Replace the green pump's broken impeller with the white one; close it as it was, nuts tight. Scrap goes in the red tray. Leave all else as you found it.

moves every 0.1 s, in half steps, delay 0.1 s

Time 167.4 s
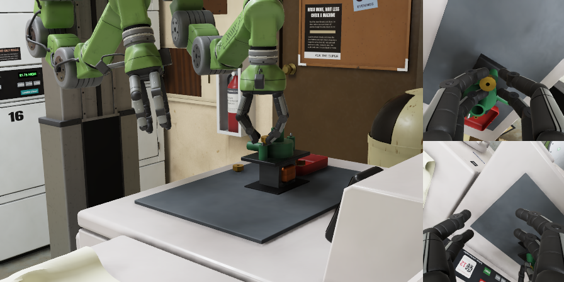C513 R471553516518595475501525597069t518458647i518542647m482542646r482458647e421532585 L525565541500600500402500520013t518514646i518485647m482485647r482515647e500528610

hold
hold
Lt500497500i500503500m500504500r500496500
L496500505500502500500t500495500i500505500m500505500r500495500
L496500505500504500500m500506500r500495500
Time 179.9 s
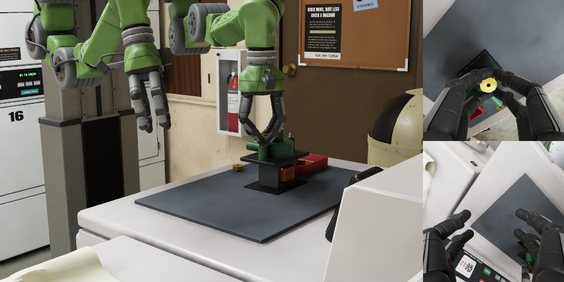C513 R471552516518595475501525597069t518458647i518542647m482542646r482458647e421532585 L524565541501600500400501491000t519506645i518492647m482494646r482506646e498508613

L500502503499500502500t500495498i500510496m500507497r500492496
Lt500499500i500505498m500502499r500497499
Li500504498m500501499r500498499
Lt500500499i500503498m500500499r500499499
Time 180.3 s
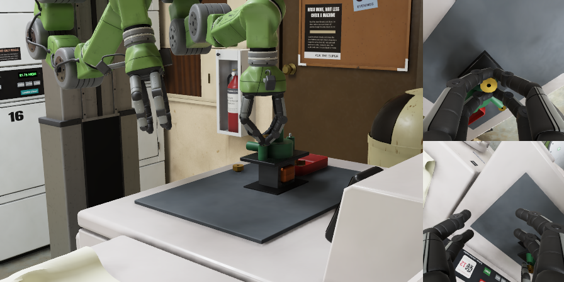C513 R471553516518595475501525597069t518458647i518542647m482542646r482458647e421532585 L524566541500600500400500493000t519506645i518493647m482494646r482506646e498508614

L499498504t500504500i500498499m500496500r500504500
L499492504t500509500i500493500m500492501r500509500
L499482504t500510501i500491501m500490502r500510501
L499480504500484500500t500506501
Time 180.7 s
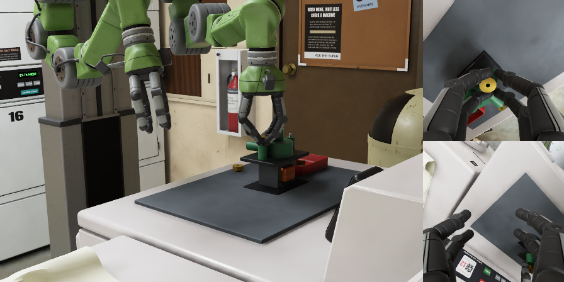C513 R471553516518595475501525597069t518458647i518542647m482542646r482458647e421532585 L524565541500600500400500493003t519510646i518490646m482491645r482509646e498508614

L502484504500458500500i500495500m500493501
L500490503500428500500r500501500
L500496503500404500500t500499500i500500499m500499500
L499498502500388500500m500501500r500499500
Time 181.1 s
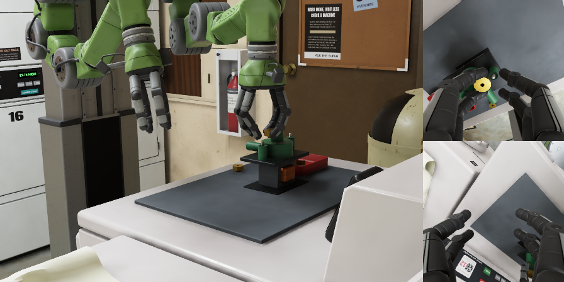C513 R471552516518595475501525597069t518458647i518542647m482542646r482458647e421532585 L524562541500600500406500465017t518516647i518483647m482482647r482516647e498508613

L500500503500382500500i500502500m500502500
L500498503498382499500i500502500m500503500r500499500
L499498504501382498500t500499500i500503500m500503500r500499500
L499498504500382500500m500503500r500499500
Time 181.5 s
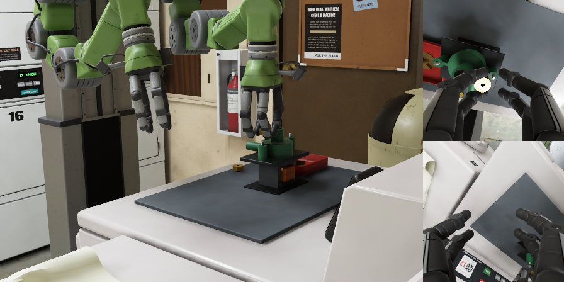C513 R471553516518595475501525597069t518458647i518542647m482542646r482458647e421532585 L524563541500600500462500408015t518515646i518484647m482483647r482516647e498513613

L498498503500382500500i500502500m500503500
L499500504500382500500
L500498503500382500500
L500498503500384500500
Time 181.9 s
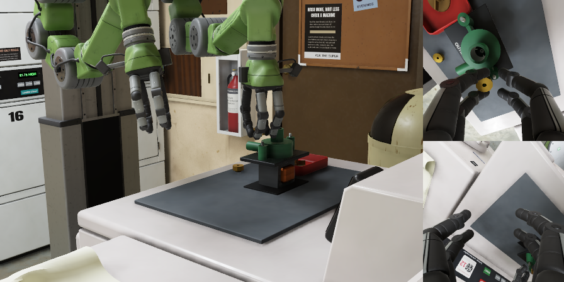C513 R471553516518595475501525597069t518458647i518542647m482542646r482458647e421532585 L524563541500600500544500410012t518514646i518487647m482486647r482515647e499517612

L500498503500382500500m500500499
L499498502500382500500
L499498504500382500500i500499500
L499498504500382500500
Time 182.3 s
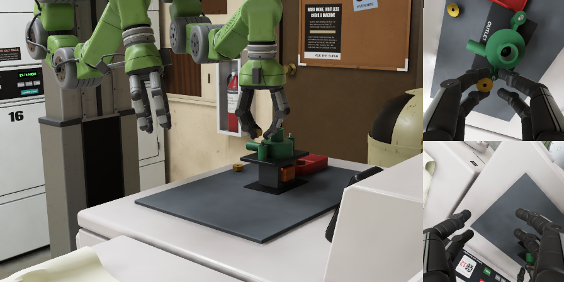C513 R471553516518595475501525597069t518458647i518542647m482542646r482458647e421532585 L524563541500600500597500474011t518514646i518487647m482487646r482515647e499521611

L500498503500382500500m500499500e502504497
L500498503500382500500
L499498504500382500500e501500498
L499498504500382500500e501498498
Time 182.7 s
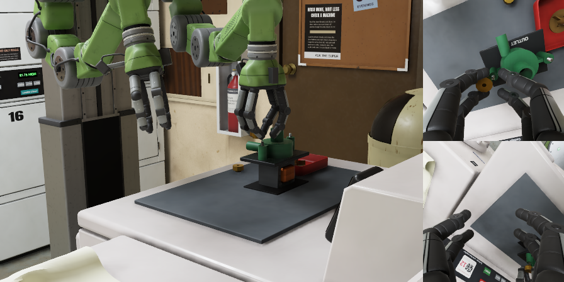C513 R471552516518595475501525597069t518458647i518542647m482542646r482458647e421531585 L524562541500600500583500555012t519514646i518486647m482486646r482515647e499523610

L500498503500384500500
L499498502499382502500e502504497
L499498504498380499500e503500500
Re504506495 L499498504500382500500i500499500m500500501e499500502
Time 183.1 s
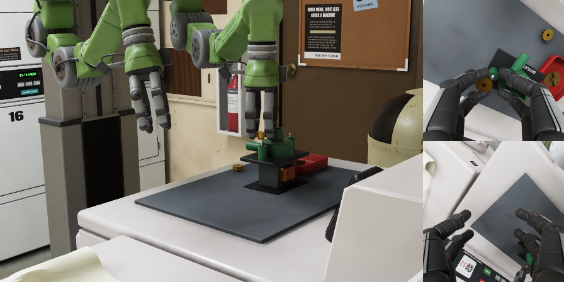C513 R471553516518595475501525597069t518458647i518542647m482542646r482458647e421531585 L524563541500600500514500599012t518514646i518486647m482486646r482515647e499524610

L499498504500382500500e501500498
L500500503500382500500
L500504503500382500500
L499512504500394500500
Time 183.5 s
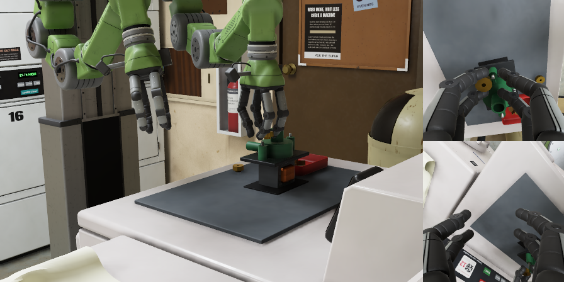C513 R471553516518595475501525597069t518458647i518542647m482542646r482458647e421532585 L524563541500600500435500576013t519514646i518485647m482485647r482515647e499524610

L499516504498416499500m500501499
L499514504498446499500
L499506504500476500500
L499500504500494500500i500500499
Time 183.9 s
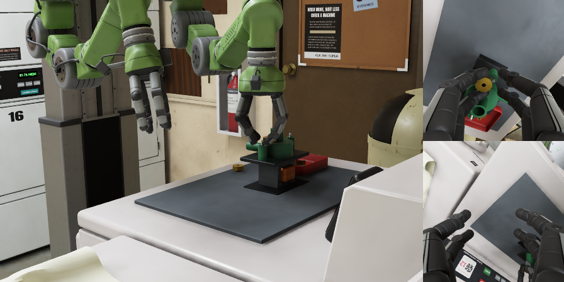C513 R471553516518595475501525597069t518458647i518542647m482542646r482458647e421532585 L524566541500600500403500524013t518514646i518485647m482485647r482515647e499529610

Li500501499
hold
Lt500499500i500501500m500502500r500499500
Lt500495500i500504500m500505500r500495500
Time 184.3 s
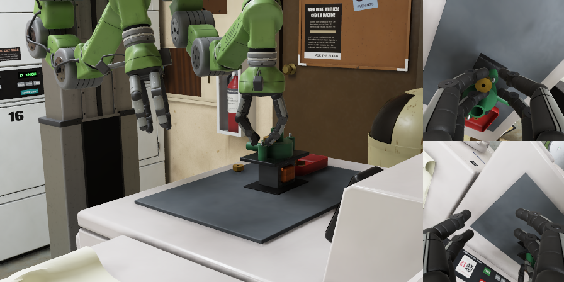C513 R471553516518595475501525597069t518458647i518542647m482542646r482458647e421532585 L524566541500600500402500521013t519514646i518485646m482486646r482515647e499529610

L498498503500502500500
L498498503500504500500t500495500i500504500m500506500r500495500
L498498503499506502500t500495500i500505500m500506499r500495500
L498500503499508502500t500495500i500505500m500507499r500495500
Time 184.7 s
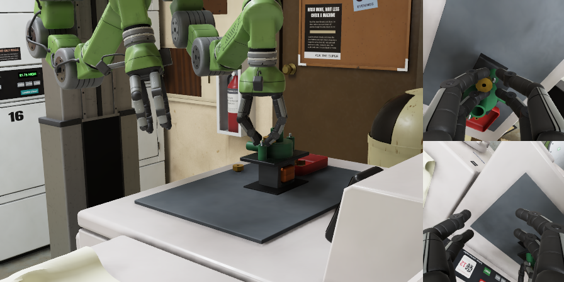C513 R471553516518595475501525597069t518458647i518542647m482542646r482458647e421532585 L524566541500600500403500523007t519509646i518487647m482487647r482510647e499529610

L495500504500510500500t500496500i500506500m500507499r500495500
L495500504500516500500i500507499m500507499
L495500504500524500500i500508499
L495500504500542500500t500497499i500508497m500508497r500496498
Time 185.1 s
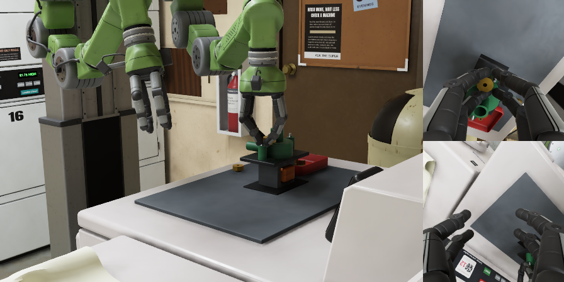C513 R472553516518595475501525597069t518458647i518542647m482542646r482458647e421532585 L525566541500600500405500530000t519504647i518488648m482490648r482505647e499528610

L494502505500564500500t500493497i500513494m500513494r500490495
L494502505502586501500t500490495i500518491m500519491r500485492
L494502505502602501500r500486493
L498498503500608500500t500498499i500506497m500507497r500496498
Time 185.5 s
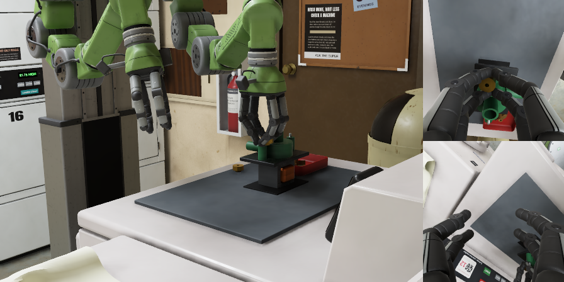C513 R471553516518595475501525597069t518458647i518542647m482542646r482458647e421532585 L524566541500600500426500567000t519502646i518491647m482492647r482503646e499528610

L499500504500610500500t500499499m500506497
L499500504500610500500
L499500504502610501500i500506498
L499500504500610500500r500496499
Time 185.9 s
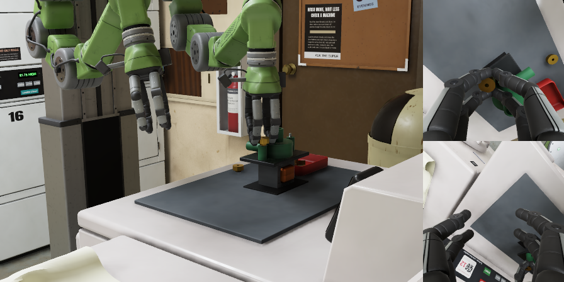C513 R471553516518595475501525597069t518458647i518542647m482542646r482458647e421532585 L524566541500600500494500600000t519504646i518491647m482492647r482504646e499525611

L499500504500610500500m500506498
L499500504500610500500t500498499r500496498
L500500503500610500500r500496498
L500500503500610500500
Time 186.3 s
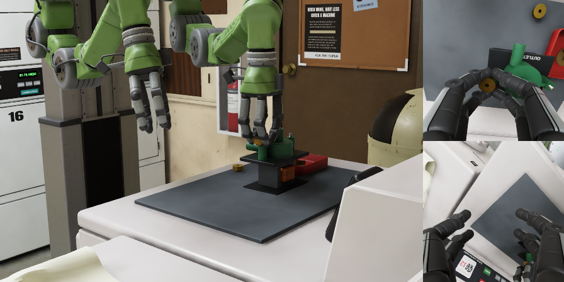C513 R471553516518595475501525597069t518458647i518542647m482542646r482458647e421532585 L524566541500600500567500574000t519504646i518491647m482492647r482504646e499523611

L502498504500610500500
L502498504500610500500i500505498m500505498
L499498504500610500500
L499500504500610500500r500497498
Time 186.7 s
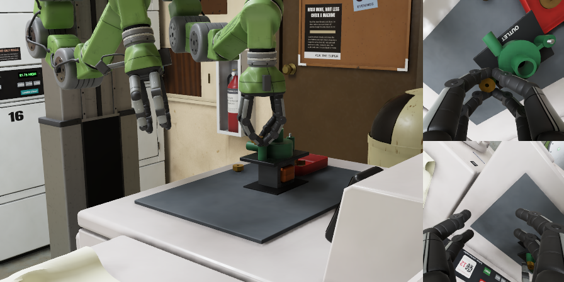C513 R471553516518595475501525597069t518458647i518542647m482542646r482458647e421532585 L524566541500600500600500504000t519504646i518491647m482492647r482505646e499520612

L500500503500610500500t500498499
L500498503500610500500
L500498503500610500500
L500500503498610499500
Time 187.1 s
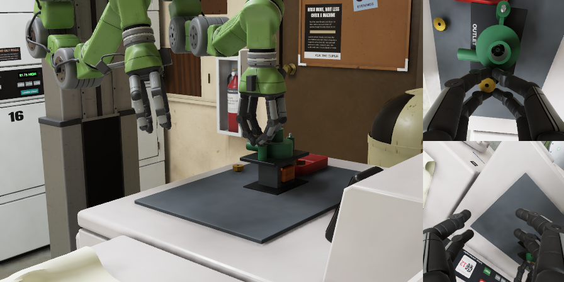C513 R471553516518595475501525597069t518458647i518542647m482542646r482458647e421532585 L524566541500600501573500432000t519504646i518491647m482492647r482505646e498516612

L500498503497610500500
L499498504500610500500
L499500504500610500500m500504498
L500500503500610500500
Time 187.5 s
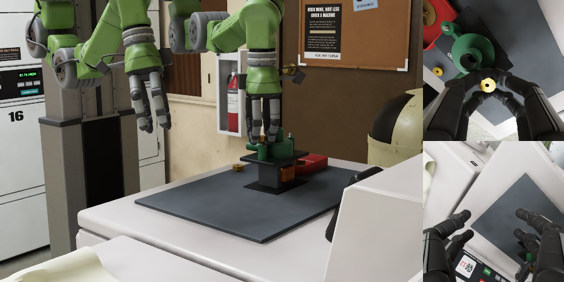C513 R471553516518595475501525597069t518458647i518542647m482542646r482458647e421532585 L524566541500600500504500400000t519504646i518491647m482492647r482505646e498513613

L505500504500610500500i500504498e503496500
L503500502499610502500t500498499
Re501500498 L500500503499610502500i500504498e501504498
L499498502500612500500
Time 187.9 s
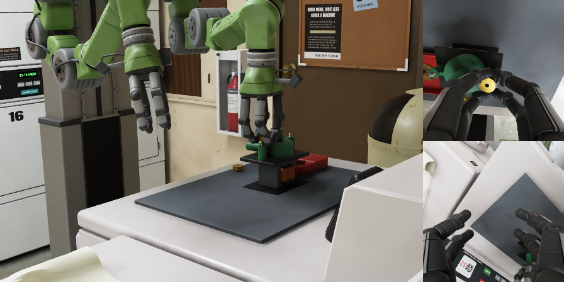C513 R471553516518595475501525597069t518458647i518542647m482542646r482458647e421532585 L524566541500600500432500427000t519504646i518491647m482492646r482505646e498511613

L498498503500608500500
L499498504500574500500
L502502504500532500500r500496498
hold
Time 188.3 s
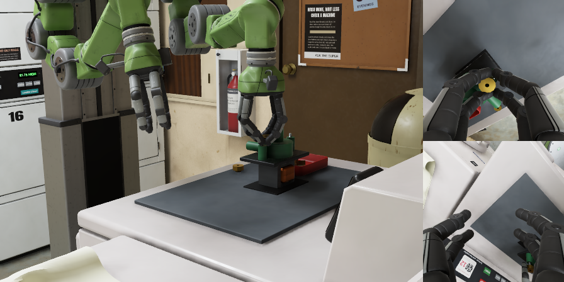C513 R471552516518595475501525597069t518458647i518542647m482542646r482458647e421532585 L524566541500600500401500488000t519504646i518490647m482494646r482506646e498509613

Lt500498499m500502498
Li500505498
Lr500496499
L499498504t500501500i500503499m500499500r500499499
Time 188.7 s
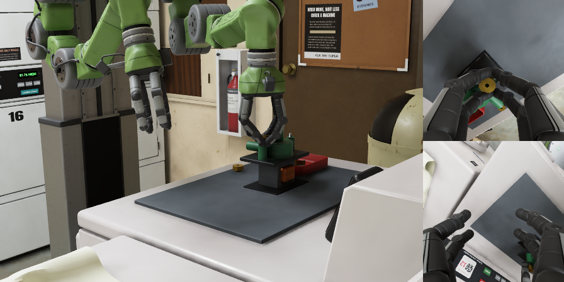C513 R471553516518595475501525597069t518458647i518542647m482542646r482458647e421532585 L524566541500600501400500492000t519504646i518491647m482494645r482506646e498509613

L499494504t500506500i500498499m500493501r500506500
L499488504t500511501i500494500m500489502r500511501
L500480503497498500500i500494500m500488502
L502480504497478500500
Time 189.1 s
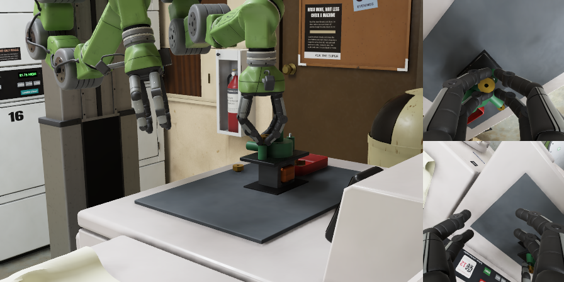C513 R471553516518595475501525597069t518458647i518542647m482542646r482458647e421532585 L524565541500600501400500492005t519509646i518488646m482491645r482511646e498508613

L501486506500450500500i500498500r500502500
L499492504500418500500
L499496502500396500500i500501500m500498501r500499500
L499498502500386500500i500502499m500500501r500499500
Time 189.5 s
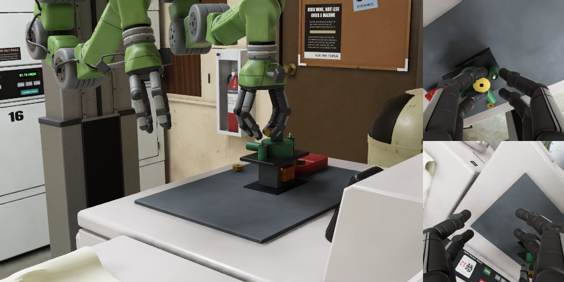C513 R471552516518595475501525597069t518458647i518542647m482542646r482458647e421532585 L524563541500600500408500460016t519515647i518483647m482483647r482517647e498509614

L499498502500384500500i500503499m500501500
L500498503500382500500i500503499m500502500r500499500
L499498504500380500500i500503500m500502500r500499500
L499498504500382500500t500499500i500503500m500503500r500498500
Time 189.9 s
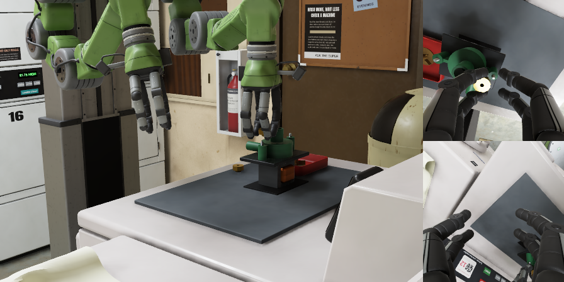C513 R471553516518595475501525597069t518458647i518542647m482542646r482458647e421532585 L524563541500600500468500405015t519515647i518484647m482484647r482516647e498513613

L499498504500382500500r500499500
L500498503500382500500i500502499
L500500503500382500500m500500499
L500500503500382500500
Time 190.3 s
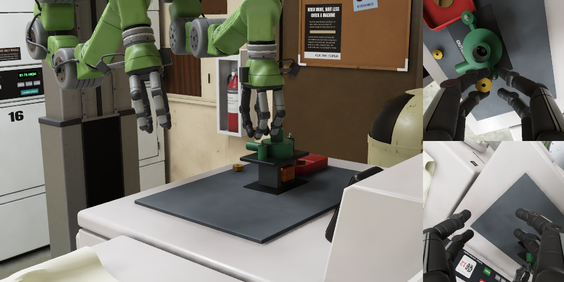C513 R471553516518595475501525597069t518458647i518542647m482542646r482458647e421532585 L524563541500600500550500414012t519514647i518486647m482487647r482515647e499518612

L500498503500382500500
L499498504500382500500
L499498504500384500500i500499500m500499500
L498498503500382500500
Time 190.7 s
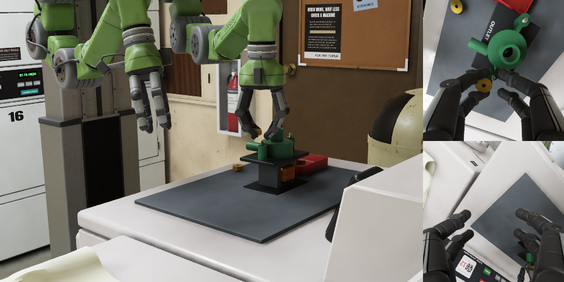C513 R471553516518595475501525597069t518458647i518542647m482542646r482458647e421532585 L524563541500600500598500481011t519514647i518487646m482487646r482515647e499522611

L499498502500382500500e502502494
L500498503502382501500m500498501
L500498503500384500500e505498496
L499498504500382500500
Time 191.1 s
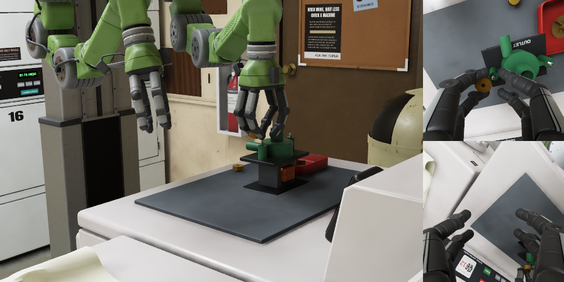C513 R471552516518595475501525597069t518458647i518542647m482542646r482458647e421532585 L524563541500600501579500561013t519514647i518485646m482486646r482515647e499523610

Re501502498 L499498504500382500500e502498501
L499498504500382500500i500500501e503498500
L499498504498382499500e503500500
L499500504498380499500e503502500
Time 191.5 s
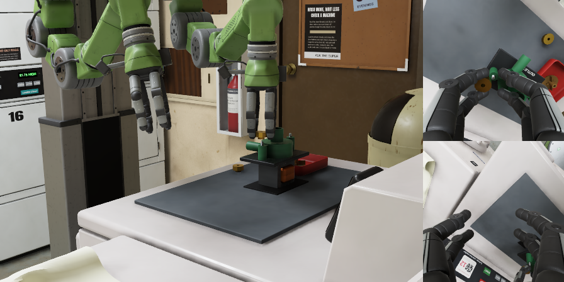C513 R471552516518595475501525597069t518458647i518542647m482542646r482458647e421532585 L524562541500600501508500600013t519514647i518485646m482485647r482515647e499523610

L500498503500382500500i500501500
L500502503500382500500
L500506503498384499500i500502499
L499512504498400499500
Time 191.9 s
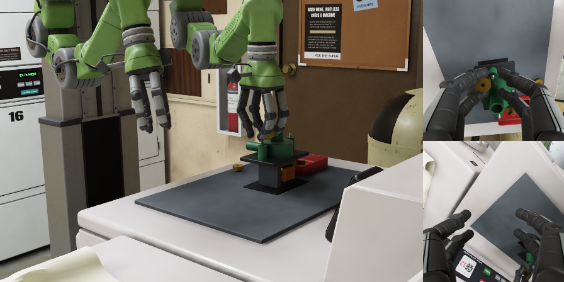C513 R471553516518595475501525597069t518458647i518542647m482542646r482458647e421532585 L524563541500600501430500571014t519514647i518485647m482485647r482515647e499525610

L499516504499424502500m500500499
L499510504499456502500
L499504504500482500500
hold
